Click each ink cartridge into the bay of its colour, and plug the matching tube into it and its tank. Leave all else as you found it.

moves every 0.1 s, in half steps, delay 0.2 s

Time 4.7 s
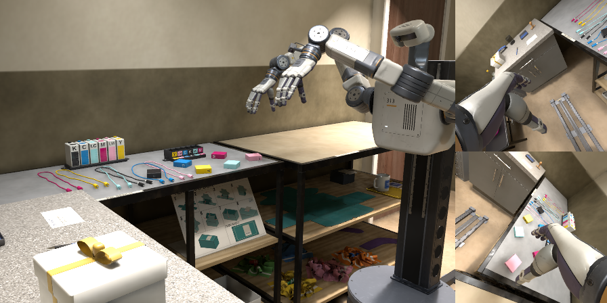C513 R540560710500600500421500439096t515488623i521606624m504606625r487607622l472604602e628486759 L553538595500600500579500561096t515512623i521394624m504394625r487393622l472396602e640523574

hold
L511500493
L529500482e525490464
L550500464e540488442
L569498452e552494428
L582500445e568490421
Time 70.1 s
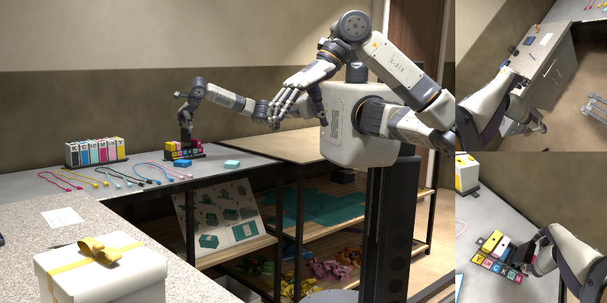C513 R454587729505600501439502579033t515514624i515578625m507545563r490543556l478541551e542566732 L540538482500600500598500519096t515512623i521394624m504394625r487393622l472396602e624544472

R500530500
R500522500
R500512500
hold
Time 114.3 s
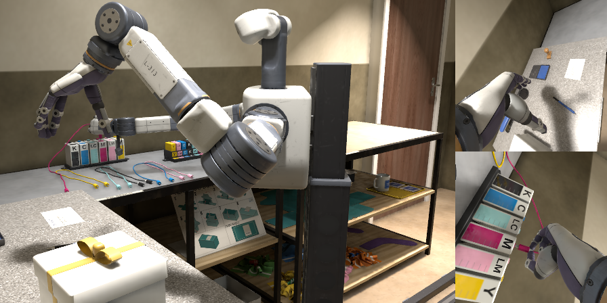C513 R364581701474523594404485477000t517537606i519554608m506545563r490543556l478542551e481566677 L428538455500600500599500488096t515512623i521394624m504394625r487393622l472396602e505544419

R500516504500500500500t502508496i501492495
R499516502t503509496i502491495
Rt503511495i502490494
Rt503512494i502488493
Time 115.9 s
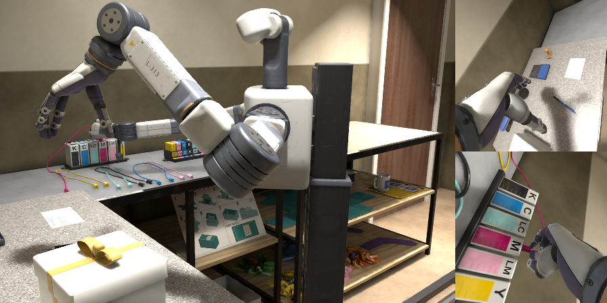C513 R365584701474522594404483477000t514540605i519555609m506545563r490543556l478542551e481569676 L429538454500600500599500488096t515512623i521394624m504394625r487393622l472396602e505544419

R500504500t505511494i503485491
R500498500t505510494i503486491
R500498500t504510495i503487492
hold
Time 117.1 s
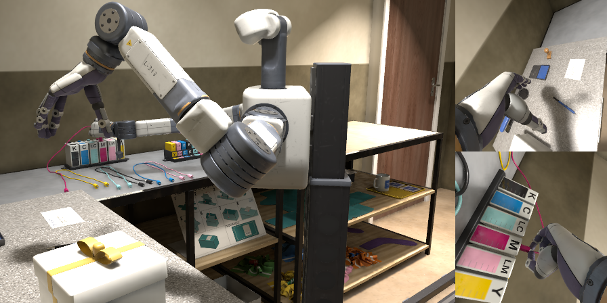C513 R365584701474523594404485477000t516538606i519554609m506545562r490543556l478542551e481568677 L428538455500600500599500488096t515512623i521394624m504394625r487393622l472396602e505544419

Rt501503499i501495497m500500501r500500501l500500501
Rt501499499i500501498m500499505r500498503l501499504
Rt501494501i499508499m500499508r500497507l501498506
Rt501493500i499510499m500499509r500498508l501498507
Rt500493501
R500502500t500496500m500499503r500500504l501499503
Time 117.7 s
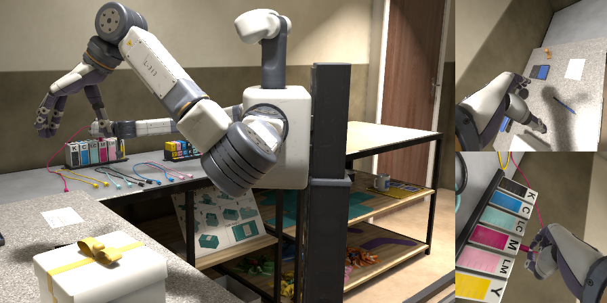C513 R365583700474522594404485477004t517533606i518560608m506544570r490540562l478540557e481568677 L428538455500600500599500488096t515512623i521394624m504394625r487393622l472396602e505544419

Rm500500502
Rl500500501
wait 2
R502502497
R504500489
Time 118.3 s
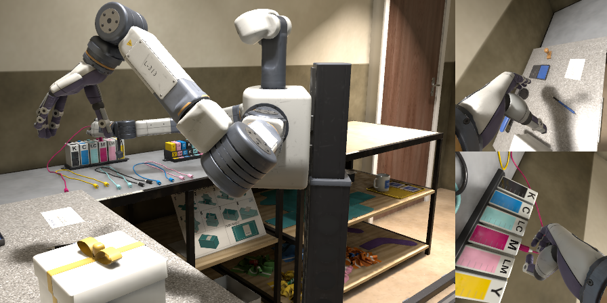C513 R365583700474523594404485477010t517529606i518564608m506543574r490540566l478539560e481568677 L428538455500600500599500488096t515512623i521394624m504394625r487393622l472396602e505544419

R508500474497500501500e502492504
R512500459494500499500e502492504
R513498436489498496500
R511498412479494493500
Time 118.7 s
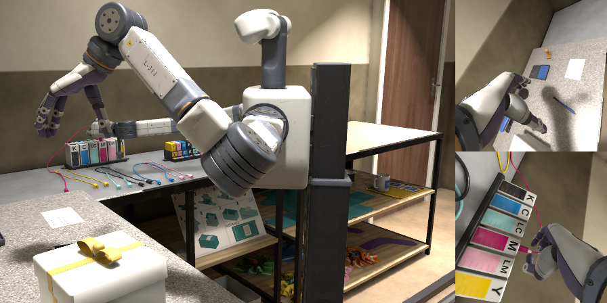C513 R366584697474524594404485477010t517529606i518565608m506543574r490540566l478539560e482567678 L428538455500600500599500488096t515512623i521394624m504394625r487393622l472396602e505544419

R504500399466492487500
R496502394454492483500
R489502395448492482500
R486504391446492481500e463486468
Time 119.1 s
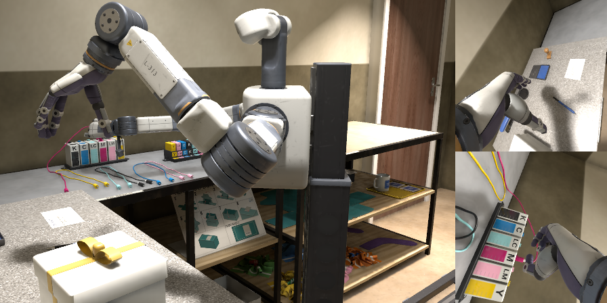C513 R368584678473543586404487476010t517529606i518565608m506543574r490540566l478539560e479566675 L428538455500600500599500488096t515512623i521394624m504394625r487393622l472396602e505544419

R486508395446492481500
R486510395446492481500
R487516398448492482500
R487520398448494482500
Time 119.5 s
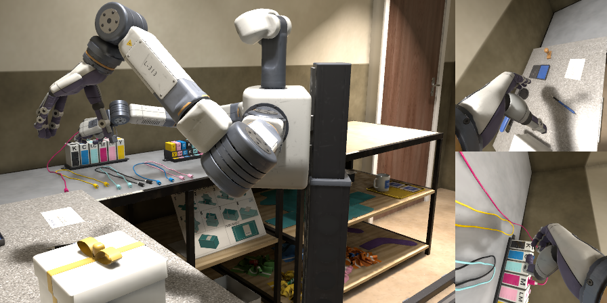C513 R365587654477576560404491474010t517529606i518565608m506543574r490540566l478539560e471565667 L428538455500600500599500488096t515512623i521394624m504394625r487393622l472396602e505544419

R486524400449494480500
R485528402449494480500
R486532400449496480500
R487536401449496480500e473512446
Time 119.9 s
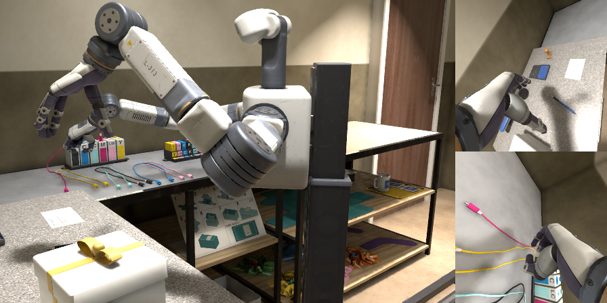C513 R363592630487596526404495472010t517529606i518565608m506543574r490540566l478539560e464567657 L428538455500600500599500488096t515512623i521394624m504394625r487393622l472396602e505544419

R488538412451496481500e479512449
R488544429453496482500
R492544454460498486500
R496540479469500489500
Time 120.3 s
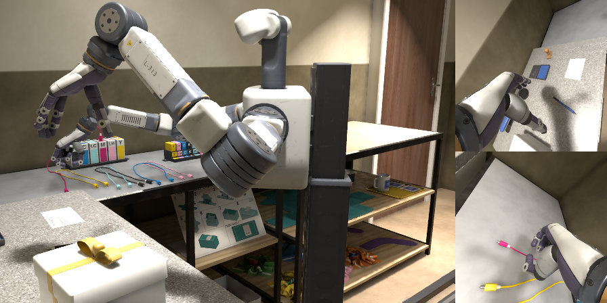C513 R361600609502599489404499470010t517529606i518565608m506543574r490540566l478539560e459570645 L428538455500600500599500488096t515512623i521394624m504394625r487393622l472396602e505544419

R498528496481500494500
R499512502
hold
hold
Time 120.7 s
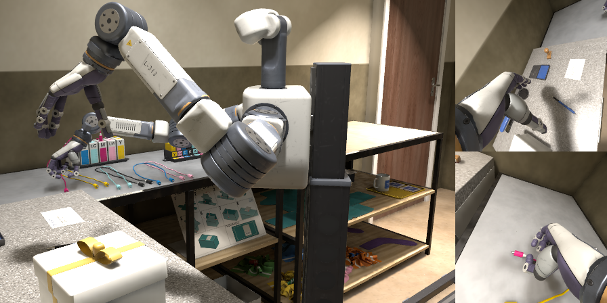C513 R360607604509595470405500470010t517529606i518565608m506543574r490540566l478539560e458572641 L428538455500600500599500488096t515512623i521394624m504394625r487393622l472396602e505544419

R501510498501494498500
R502518497500488500500
R502528492500484500500
R501534494500482500500
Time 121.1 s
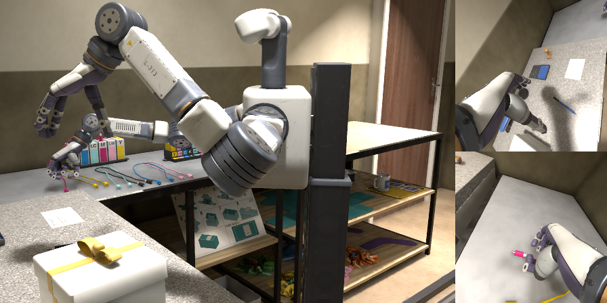C513 R360609603511595470406500467010t517529606i518565608m506543574r490540566l478539560e458572640 L428538455500600500599500488096t515512623i521394624m504394625r487393622l472396602e505544419

R501534494500486500500
R501530498
R500522500500498500500
R499514502
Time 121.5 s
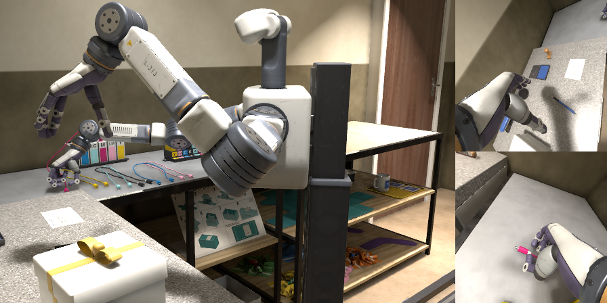C513 R361615602514595472410500457010t517529606i518565608m506543574r490540566l478539560e456572635 L428538455500600500599500488096t515512623i521394624m504394625r487393622l472396602e505544419

hold
hold
R500504500t500505500i500495500
R500506500
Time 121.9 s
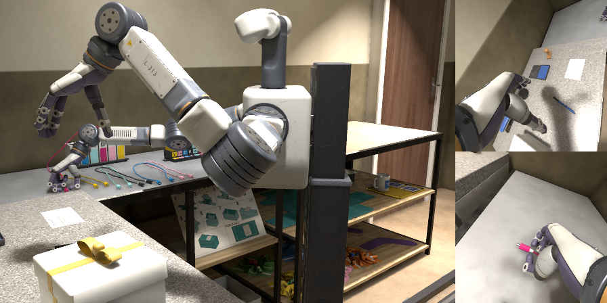C513 R361618602514595471410500457010t517529606i518565608m506543574r490540566l478539560e456572634 L428538455500600500599500488096t515512623i521394624m504394625r487393622l472396602e505544419

hold
Ri501495500
Ri501495500
Rt500501500
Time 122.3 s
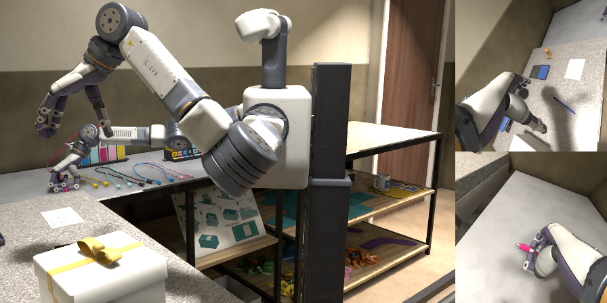C513 R361618602513595471410500457003t518534606i518560608m506543574r490540566l478539560e456572634 L428538455500600500599500488096t515512623i521394624m504394625r487393622l472396602e505544419

Rt499503500i500495500
Rt500503500i500495500
R500500500t499500500i500499500
R500494500t501504498i501497497m500500498r500500498l501500498
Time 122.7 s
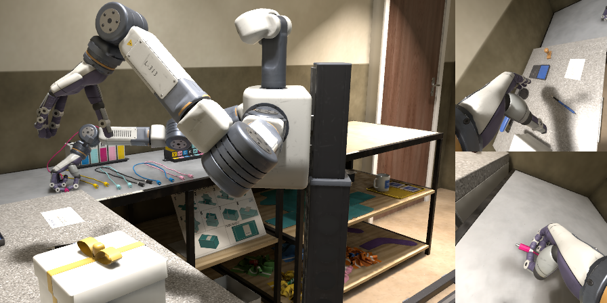C513 R361618602513595471410500457000t518535606i519555608m506543574r490540566l478539560e456572634 L428538455500600500599500488096t515512623i521394624m504394625r487393622l472396602e505544419

R500482500t501507496i501494495m500500497r500500497l501500497
R500470500t501504498i501497498m500500497
R500462500i500497499m500500497r500500497l501500497
R500462500m500500497r500500497
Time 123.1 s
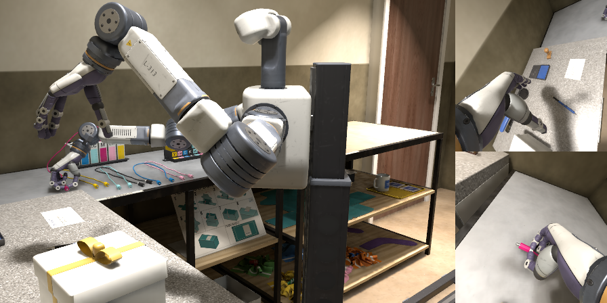C513 R361614602514595472410500457000t518536605i519554606m507543572r490540564l479539558e456571635 L428538455500600500599500488096t515512623i521394624m504394625r487393622l472396602e505544419

R500470500m500500497l501500498
R500478500t500504499m500500497r500500497l500500498
R500488500
Rm500500497r500501497l500500498
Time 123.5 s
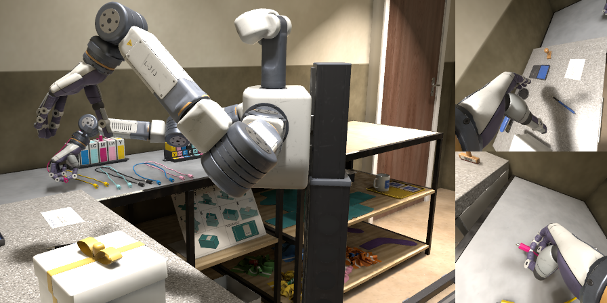C513 R361608602514595472410500457000t518536606i519554607m507544568r490540561l479539555e456569636 L428538455500600500599500488096t515512623i521394624m504394625r487393622l472396602e505544419

R500500500
hold
R502496501502500501500i501496498m500501498r500501499l500501499
R509478508509502505500
R519460523518502508500
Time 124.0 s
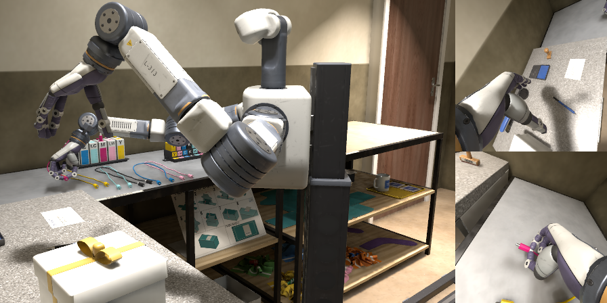C513 R361607602514595472410500457000t517536606i519554607m507544565r490541558l479539553e456569637 L428538455500600500599500488096t515512623i521394624m504394625r487393622l472396602e505544419

R541456549525502509500t501504498r499501499l500501499e534504582
R560460573526504510500t501506497i501495497
R572466587527504513500i501494497m500500499l500501499
R575466591527504513500t501507496i501493496r500501499
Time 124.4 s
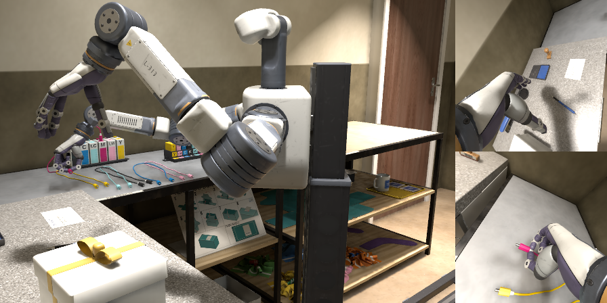C513 R367600610507599485409500459000t517536606i519554607m507545564r490542557l478541552e463571653 L428538455500600500599500488096t515512623i521394624m504394625r487393622l472396602e505544419

R575468591526502510500t501508496i501492496
R574468593527502509500t501509495
R574468593529504510500i502492496
R574466593529504510500
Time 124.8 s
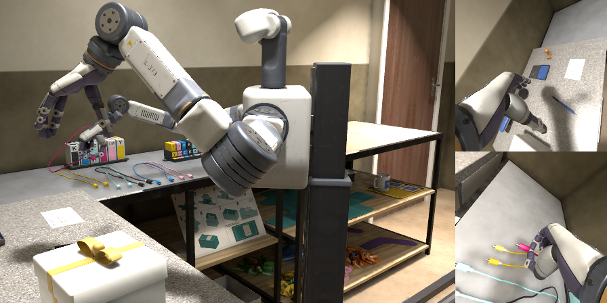C513 R380593628498600503408499461000t517537606i519553607m507545563r490543556l478541551e474571668 L428538455500600500599500488096t515512623i521394624m504394625r487393622l472396602e505544419

R576468594529504510500
R572470592529504510500
R574474593529504510500
R574478593527504509500
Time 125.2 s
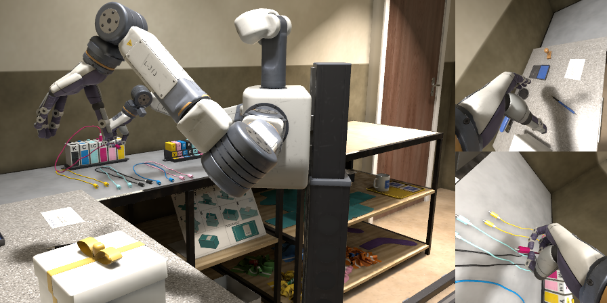C513 R398585651489596527407500464000t517537605i524552607m507545563r490543556l478541551e494567687 L428538455500600500599500488096t515512623i521394624m504394625r487393622l472396602e505544419

R574480593529504510500e599460545
R575484595529504510500
R575486595529504510500t502507497i497494496
R575490595530504508500t502506498i496495497
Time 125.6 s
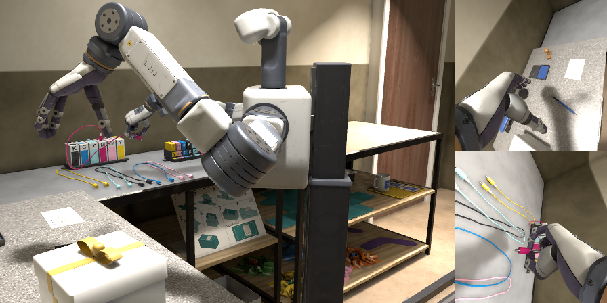C513 R413580672483586547406500467000t516537605i524552607m507545563r490543556l478541551e516559697 L428538455500600500599500488096t515512623i521394624m504394625r487393622l472396602e505544419

R575492595530504508500t502503499i497497498m500501500
R576496596530504508500i499496498
R576498596529504510500
R576498596531504511500m500500501
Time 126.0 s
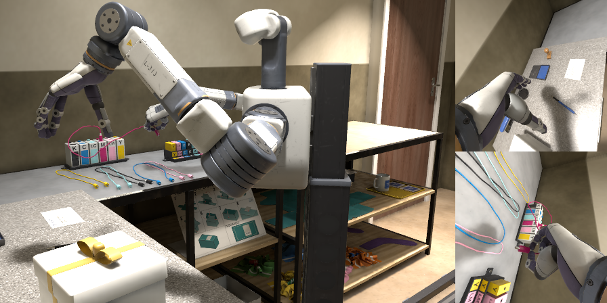C513 R429578694479573566405500470000t516537606i519553608m507545563r490543556l478541551e541547699 L428538455500600500599500488096t515512623i521394624m504394625r487393622l472396602e505544419

R575498595532504509500
R575500595530504508500
R575502598530504508500
R574502597530504508500e563490474
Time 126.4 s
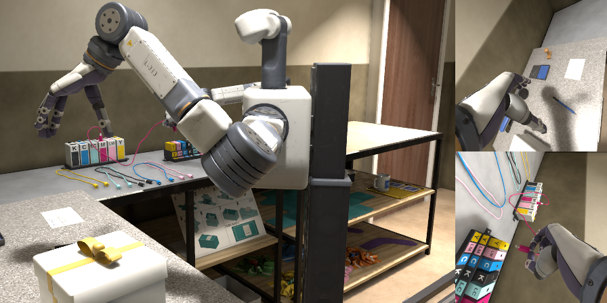C513 R445577715477554581404500472000t517536606i519553608m507545564r490543556l478541551e561531694 L428538455500600500599500488096t515512623i521394624m504394625r487393622l472396602e505544419

R569510590535504508500
R555522573536504509500t501505498
R533534544533504507500
R513534517525504505500
